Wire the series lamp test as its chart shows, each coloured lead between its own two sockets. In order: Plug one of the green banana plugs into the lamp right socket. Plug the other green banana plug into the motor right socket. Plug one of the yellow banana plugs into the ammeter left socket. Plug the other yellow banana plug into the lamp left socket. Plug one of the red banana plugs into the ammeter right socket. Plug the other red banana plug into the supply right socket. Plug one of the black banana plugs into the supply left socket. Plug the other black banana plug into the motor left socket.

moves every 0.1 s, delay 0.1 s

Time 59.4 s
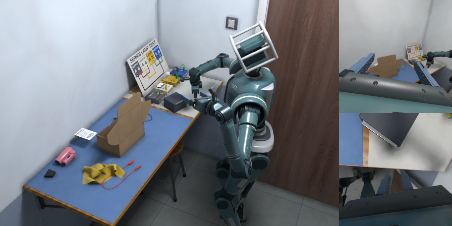C535 R545830775507595532503468595027e592785812 L526725610441507580579524556110e583791557

B500501501
B502505503
B505510507
R499500499 B509515512
B511519516
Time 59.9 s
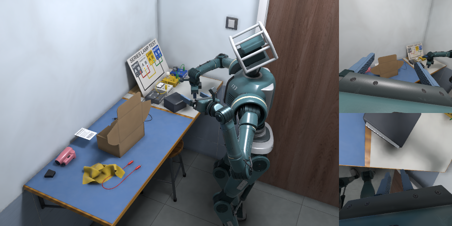C535 R542830771506595531502468595027e587785808 L526725607440507580579524557110e583791553

B513524519
B515528522
B517531525
B519533527
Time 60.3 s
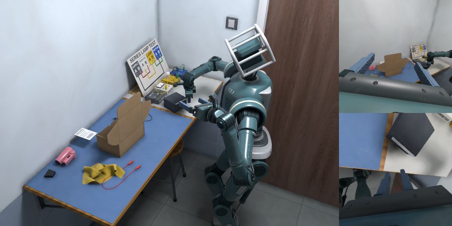C535 R530830756504595532496468595027e572785795 L524725591435507576575524562110e584791540

B520536528
B520538530
B520539531
B520538531
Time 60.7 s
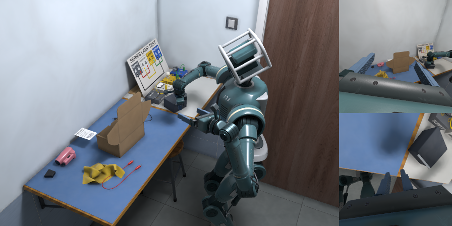C535 R514830733502595532488468594027e552785775 L522725568429507570569524568110e587791523

B520537530
B520536529
B519534527
B517532525
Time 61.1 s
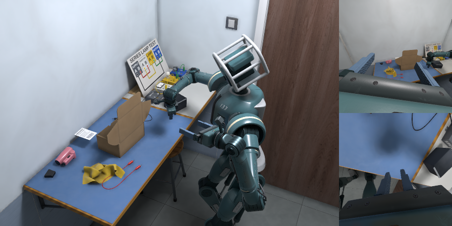C535 R500830709499595532479468593027e534785754 L522725545423507563563524574110e591791506

B515528522
B513525520
B511520516
B509516513
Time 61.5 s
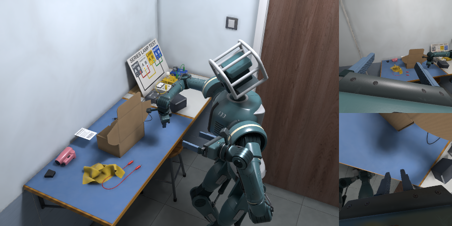C535 R491830690497595532473468591027e523785739 L524725528419507558558524578110e594791494

B506511509
B503506505
hold
hold
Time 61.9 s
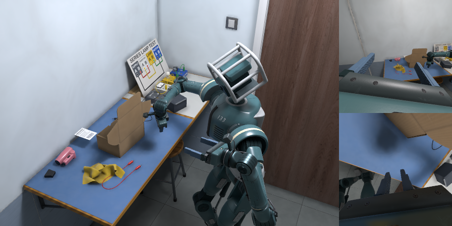C535 R488830683496595532471468590027e520785734 L525725522418507557556524579110e596791491

hold
hold
hold
R497505499498498500500
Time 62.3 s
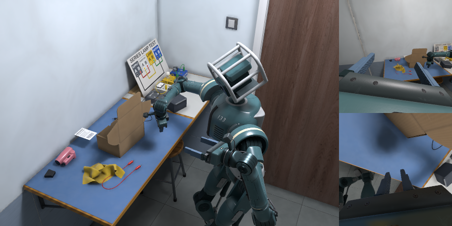C535 R488830683496595532472468590027e520785734 L525725522418507557556524579110e596791491

R493511498495496500500
R488516492492494500500
R482517485490493499500
R477515474488491498500
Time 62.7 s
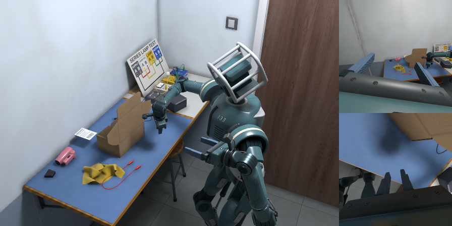C535 R484835681495597524465476591027e521786734 L525725522418507557556524579110e596791491

R473511465487490497500
R473508458488490495500
R474506455490490493500
R476506455494489491500
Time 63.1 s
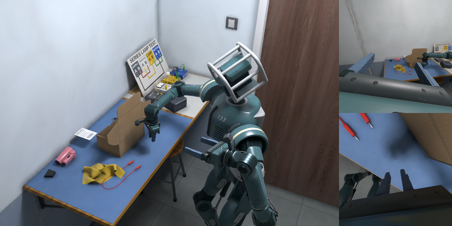C535 R473839666499600506452494587027e512792724 L525725522418507556556524579110e596791491

R478508456499489489500
R479509457503490489500
R479509458506491489500e467492441
R478507459508492490500e469485436
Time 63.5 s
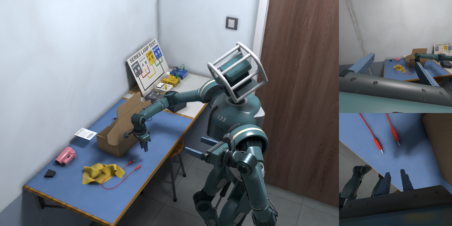C535 R464843647515599506439504579027e499794700 L525725522418507556556524579110e596791491

R477504460510493492500
R480500464510492492500
R483497470510492493500
R491503483510493494500
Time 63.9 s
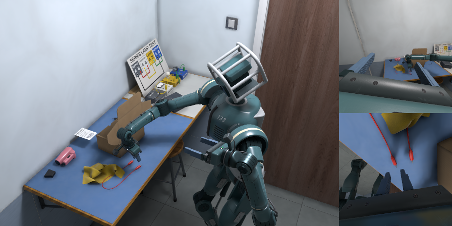C535 R455844631527594523430503571027e491788670 L525725522418507556556524579110e596791491

R498511496509494495500
R500512503506496496500
R500507503503498498500
R500503501
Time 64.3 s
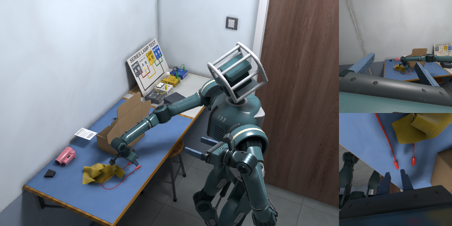C535 R454847628531588535425500566027e493786658 L525725522418507556556524579110e596791491

hold
hold
hold
R501512504500500500495
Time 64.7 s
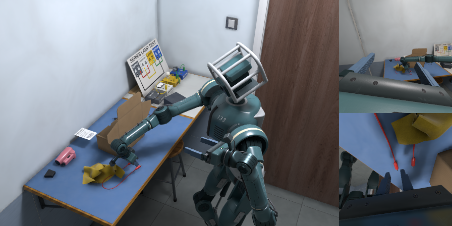C535 R454847628531588535425500566027e493787658 L525725522418507557556524579110e596791491

R502523507
R505525508
R505520507
R505515506
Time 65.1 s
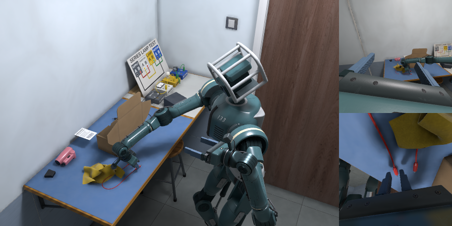C535 R456857631531588535425500566022e494791659 L525725522418507557556524579110e596791491

R503509504
R502505502
R501502501
hold
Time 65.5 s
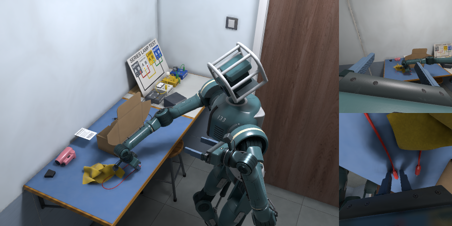C535 R457859632531588535425500566022e495793661 L525725522418507557556524579110e596791491

R500500500
R500500500500500500477
hold
hold
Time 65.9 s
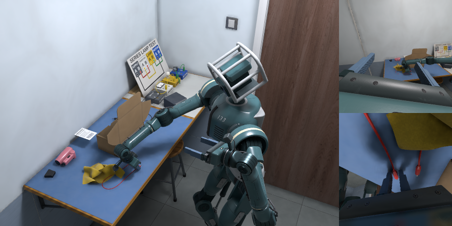C535 R457859633531588535425500566012e495793661 L525725522418507557556524579110e596791491

hold
hold
hold
R500494500
R500488500500501501500
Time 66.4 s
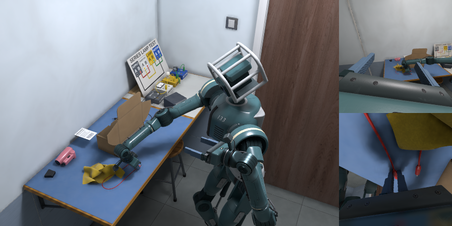C535 R457859633531588535425500566011e494793662 L525725522418507557556524579110e596791491

R502482501499502503500
R506479503497504505500e494495532
R514481510496505506500e495494546
R522485516496506507500e498491555
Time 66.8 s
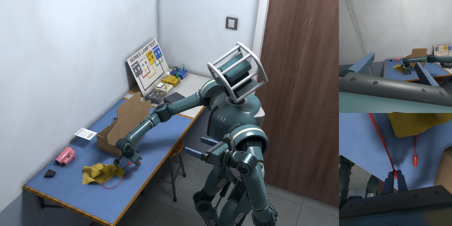C535 R459850634526592531428497569011e492791675 L525725522418507557556524579110e596791491

R529487524496506508500e503491560
R532485531495507509500e511492566
R531483538494508510500
R528482542494508511500
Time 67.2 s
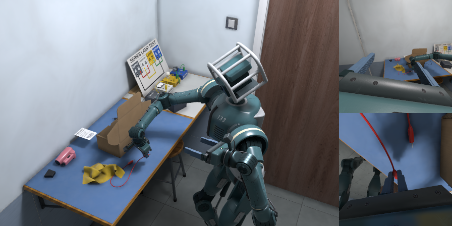C535 R472844647515596522436493576011e496787702 L525725522418507557557524579110e596791491

R524481544495508511500
R520480545495507511500
R516480547495507511500
R514480548495507512500
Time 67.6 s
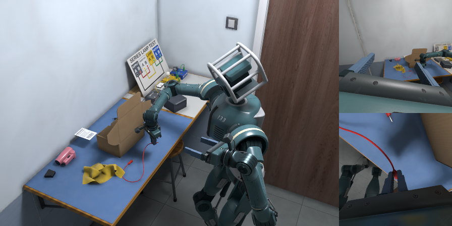C535 R481836666500599513446489584011e511781727 L525725522418507557557524579110e596791491

R511481549496507512500
R509481549496507511500
R506480550496507512500
R504481551496507512500
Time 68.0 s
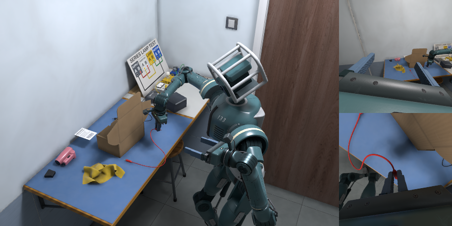C535 R485827687483598507457486589011e534768746 L525725522418507557557524579110e596791491

R502481552496507512500
R501482553496507512500
R500482553497507513500
R499483554497507513500
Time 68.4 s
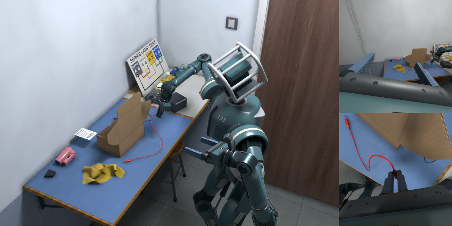C535 R485819709466594505469484594011e562752751 L525725522418507557556524579110e596791491

R498484554497507513500
R497485554498507513500e544486492
R496486555498508513500e537493492
R496488555498508513500e530496492
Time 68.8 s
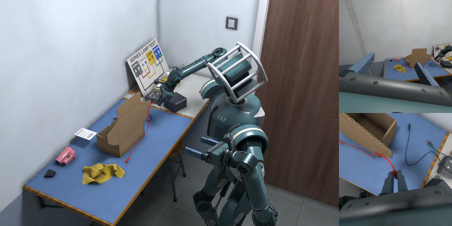C535 R484812735447585506485484597011e581744748 L525725522418507557556524579110e596791491

R497490555499508512500e524498493
R497491556500508512500e518502495
R497492557500508512500e513506497
R498494557500508511500e511507498
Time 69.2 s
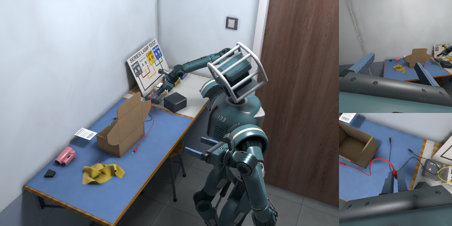C535 R482809759434574512499483599011e589745746 L525725522418507557556524579110e596791491

R500497556500509511500e506511500
R500499556500509510500e503515502
R501501557500509510500
R503503557500510509500
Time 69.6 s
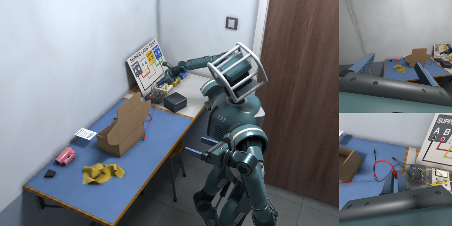C535 R482808780427565519512484598011e591751747 L525725522418507557556524579110e596791491

R505506557501511509500
R507508556501511508500
R509511555500511507500
R510515554500511506500e491534502
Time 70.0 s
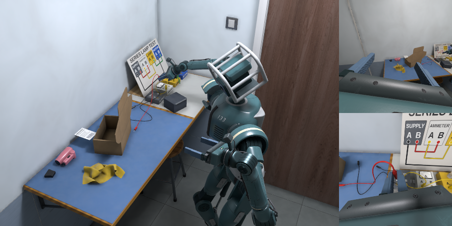C535 R485812804423556531529487595011e589762748 L525725522418507557557524579110e596791491

R513519552500512506500
R515521550500512506500
R518524548499512505500
R520528544498512504500
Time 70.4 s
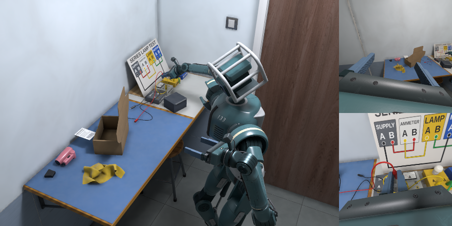C535 R491821826425550544546491588011e583777748 L525725522418507557557524579110e596791491

R520529538498512503500
R519529530498512503500
R515526519497511503500
R509523510497509503500
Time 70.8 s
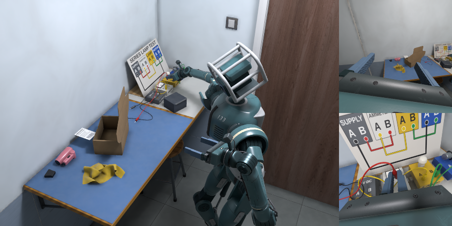C535 R499833839431548554560497580011e575788747 L525725522418507557556524579110e596791491

R504518505498507502500
R502512502499505501500
R501506500499503500500
hold
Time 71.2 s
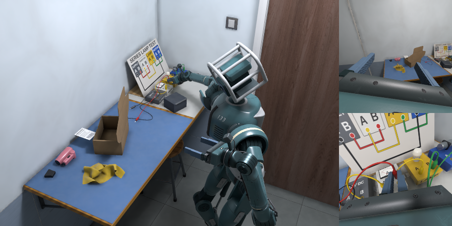C535 R500839840435548559567500575011e573790746 L525725522418507557556524579110e596791491

hold
hold
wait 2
R500503499
R500506499
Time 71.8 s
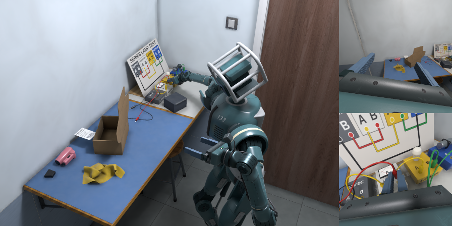C535 R500839840435548558567500575011e573790746 L525725522418507557556524579110e596791491

R500507500
R500506500
R500506500
R500507500
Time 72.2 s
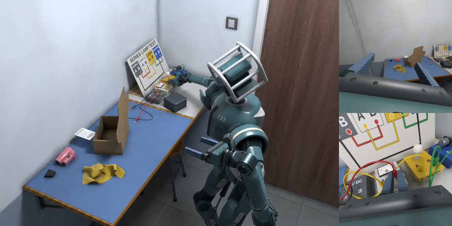C535 R500842840435548558567500575011e572793745 L525725522418507557556524579110e596791491

R500508500
R501510500
R500514499499500499500
R501518499497500498500
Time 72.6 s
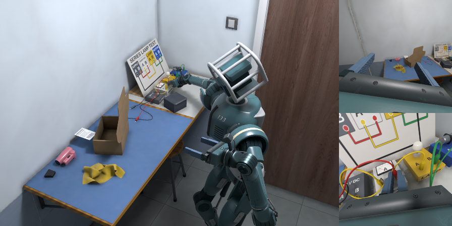C535 R500845840435548559567499574011e569796744 L525725522418507557556524579110e596791491

R501518499496500497500
R502523498495499496500
R502522498
R501516498
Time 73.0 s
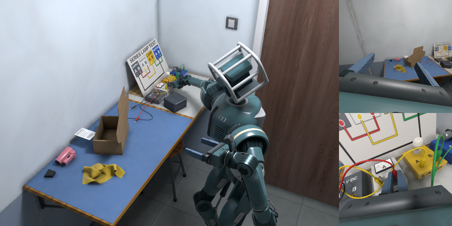C535 R500847840435549558567500574011e566797744 L525725521418507557556524579110e596791491

R501506499499500499500
R500497499501500501500
R499494499
hold
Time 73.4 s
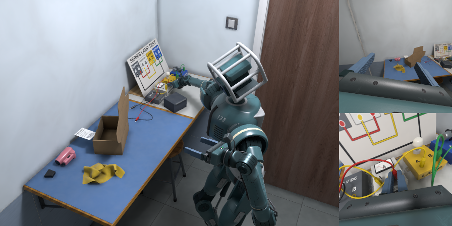C535 R500847840435549559567500574011e569796744 L525725523418508556556524579110e596791491

hold
R499494499501499501517
hold
hold
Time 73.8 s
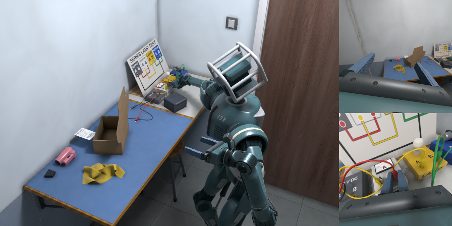C535 R500845840434548558566500575023e569796744 L525725522418507557556524579110e596791491

hold
hold
R504498497
R508494493499501499500
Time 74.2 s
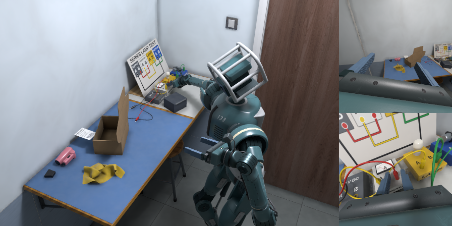C535 R501845839435548559567500575028e571796744 L525725522418507557556524579110e596791491

R514491488496501498500e531480505
R517489484493502496500e533467507
R519489483491502495500e527455509
R517490482489502494500e517450509
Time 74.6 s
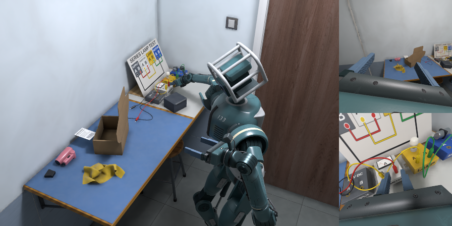C535 R509840833439558555568503573028e583782747 L525725522418507556556524579110e596791491

R515491481488503493500e509450507
R512491476487504491500e504451505
R508490472486504491500e500455502 Le500501500
R505490469484504490500
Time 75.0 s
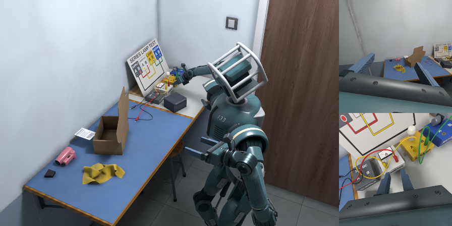C535 R512836823449572546572507569028e586762749 L525725522418507556556524579110e596791491

R503490468484505490500
R500490467484505490500
R498489467484504490500
R496489466483504490500
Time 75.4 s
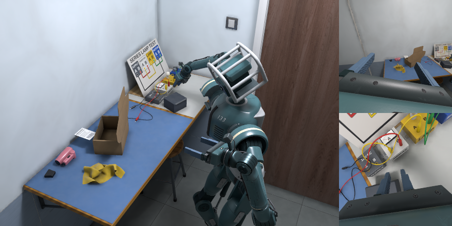C535 R513832809463588530578512562028e584750749 L525725522418507556556524579110e596791491

R495489466483504490500
R494490466484504490500
R494489466484504490500
R494489466484504490500
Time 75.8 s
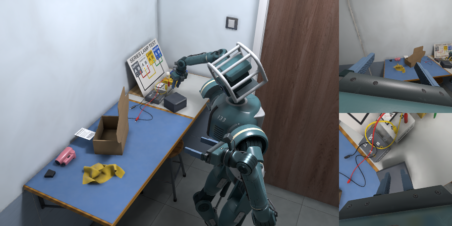C535 R510827795478597509583513554028e579746749 L525725522418507556556524579110e596791491

R493489466484504490500
R492489466483504490500
R492489466483504490500
R492489466484504490500
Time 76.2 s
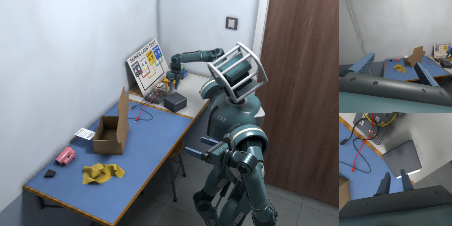C535 R507822780493599486588513545028e573747750 L525725522418507556556524579110e596791491

R491488466484504490500
R490488466484504490500
R491488467484504490500
R492489471485504491500
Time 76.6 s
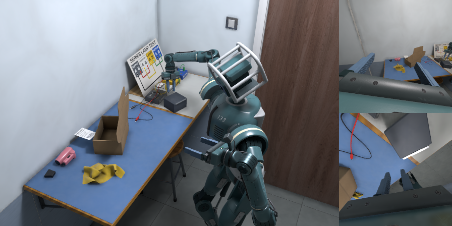C535 R503816764507592461593508536028e565749751 L525725522418507557556524579110e596791491

R493491477487503492500
R495494484491502494500
R497497491495501497500
R499499496497501498500
